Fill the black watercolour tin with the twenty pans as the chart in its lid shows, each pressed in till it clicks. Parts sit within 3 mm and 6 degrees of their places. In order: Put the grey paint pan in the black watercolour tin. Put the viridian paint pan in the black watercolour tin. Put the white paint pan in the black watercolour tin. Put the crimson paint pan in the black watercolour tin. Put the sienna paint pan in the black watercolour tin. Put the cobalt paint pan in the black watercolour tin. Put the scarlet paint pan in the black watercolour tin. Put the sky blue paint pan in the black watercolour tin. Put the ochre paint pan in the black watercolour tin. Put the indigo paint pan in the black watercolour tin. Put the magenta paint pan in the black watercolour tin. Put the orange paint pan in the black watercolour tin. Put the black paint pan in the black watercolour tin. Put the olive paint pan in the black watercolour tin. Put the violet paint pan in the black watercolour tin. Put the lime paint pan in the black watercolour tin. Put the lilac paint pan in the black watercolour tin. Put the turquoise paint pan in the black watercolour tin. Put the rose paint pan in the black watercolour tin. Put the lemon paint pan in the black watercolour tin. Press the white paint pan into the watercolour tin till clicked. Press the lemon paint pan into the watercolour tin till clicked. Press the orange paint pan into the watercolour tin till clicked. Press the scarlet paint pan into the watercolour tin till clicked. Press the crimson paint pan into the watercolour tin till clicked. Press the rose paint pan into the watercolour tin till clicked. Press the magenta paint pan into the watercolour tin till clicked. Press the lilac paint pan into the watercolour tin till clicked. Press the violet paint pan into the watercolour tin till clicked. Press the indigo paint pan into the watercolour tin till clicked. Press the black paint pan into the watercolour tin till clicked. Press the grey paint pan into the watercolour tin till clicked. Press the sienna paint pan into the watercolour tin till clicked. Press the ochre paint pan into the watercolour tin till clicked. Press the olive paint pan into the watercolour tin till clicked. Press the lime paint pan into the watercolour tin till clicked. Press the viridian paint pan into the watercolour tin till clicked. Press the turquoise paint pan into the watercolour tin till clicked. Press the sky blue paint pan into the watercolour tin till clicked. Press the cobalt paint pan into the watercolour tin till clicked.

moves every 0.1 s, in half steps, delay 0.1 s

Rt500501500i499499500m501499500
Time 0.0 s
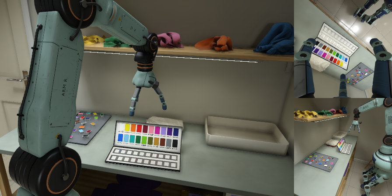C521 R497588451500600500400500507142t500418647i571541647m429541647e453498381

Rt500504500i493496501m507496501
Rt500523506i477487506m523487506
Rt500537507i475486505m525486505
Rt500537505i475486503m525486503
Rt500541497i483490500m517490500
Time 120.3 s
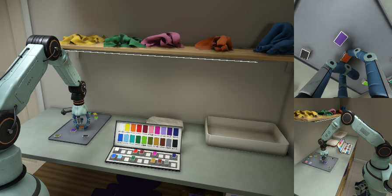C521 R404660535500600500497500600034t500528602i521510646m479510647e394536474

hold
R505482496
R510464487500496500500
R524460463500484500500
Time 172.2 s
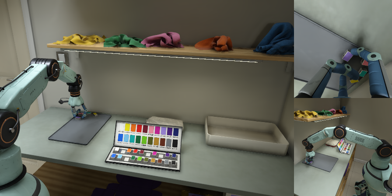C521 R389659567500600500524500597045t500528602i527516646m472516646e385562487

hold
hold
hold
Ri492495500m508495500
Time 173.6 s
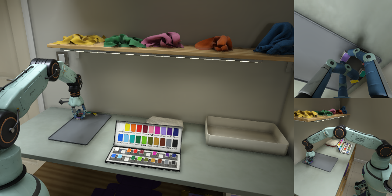C521 R389659567500600500524500597034t500528602i520511648m479511647e385562487

hold
R503482495500498500500
R509464484500496500500
R524458459500488500500
R540466428499478502500
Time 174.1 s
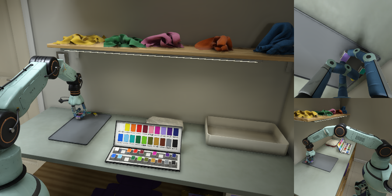C521 R390656565500600500523500597034t500528602i520511647m479511647e386558486

R549480413499472502500
R551492409500472500500
R552498408500472500500
R553498406498472499500
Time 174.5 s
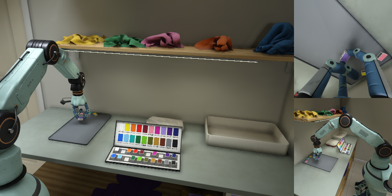C521 R400651548500600501504499600034t500528602i520511647m479511647e391539477

R553500406498472499500
R552500408498472499500
R551500409497472501500
R551500409497472501500
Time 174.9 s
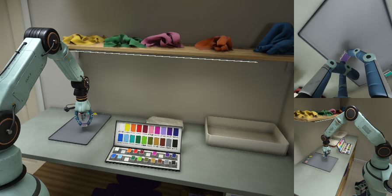C521 R411651527500600501482499598034t500528602i520511647m479511647e397527467

R552500408498472499500
R554498409498472499500
R557498411498472499500
R564500415500472500500
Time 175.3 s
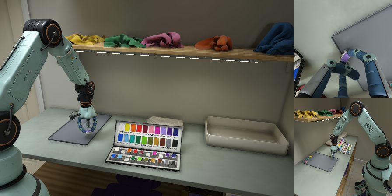C521 R423651507500600500461500592034t500528602i520511647m479511647e403520458

R571500423500472500500
R578500430498472499500
R584500440498472499500
R590500449498472499500
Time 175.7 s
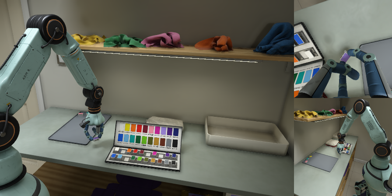C521 R439651489500600501443499582034t500528602i520511647m479511647e411516450

R598500460498472499500
R600500468498470499500
R602502476501470498500
R604502485501472498500
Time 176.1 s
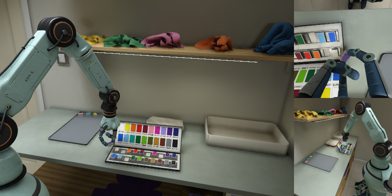C521 R460651480500600500426500567034t500528602i520511647m479511647e421519446

R605500487499472497500
R607500488499472497500
R607500488500472500500
R605500487500472500500
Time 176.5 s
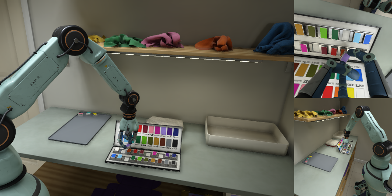C521 R483651477500600500413500550034t500528602i520511647m479511647e433526444

R605500487501472498500
R604502489501472498500
R599506489501474498500
R588508492501478498500
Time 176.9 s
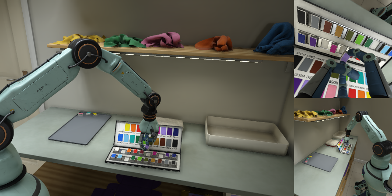C521 R506651474500600500405500530034t500528602i520511647m479511647e445537441

R564514494501486498500
R535518495
R514512499
hold
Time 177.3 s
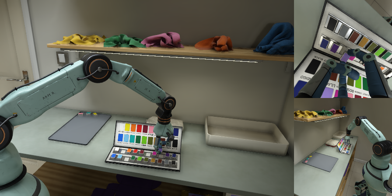C521 R521654472500600501402500519034t500528602i520511647m479511647e453548440

hold
R498514499499498497500
R498526499
R500524500
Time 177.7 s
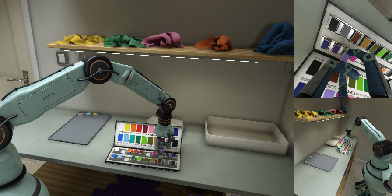C521 R521655472501600500402501519034t500528602i520511647m479511647e453548440

R502516501
R500508500
hold
R500502500
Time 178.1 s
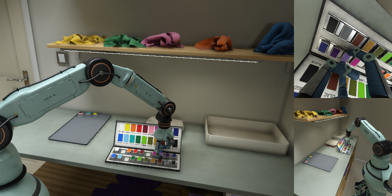C521 R521659472501600500402501518034t500528602i520510647m479511647e454550440

hold
Ri508504500m492504500
Ri513508500m487508500
Ri513508499m487508499
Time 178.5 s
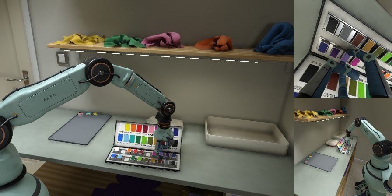C521 R521659472501600500402501518035t500528602i521511647m478511647e454550440

Ri508505500m492505500
Ri499500500m501500500
Ri495497501m505498501
Ri492496500m509496501
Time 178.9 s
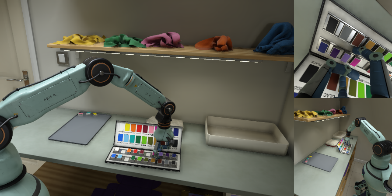C521 R521659472501600500402501518051t500528602i531518647m468517646e454551440

Ri496498500m505498500
Ri500500499m501500500
hold
Ri502501500m498501500
hold
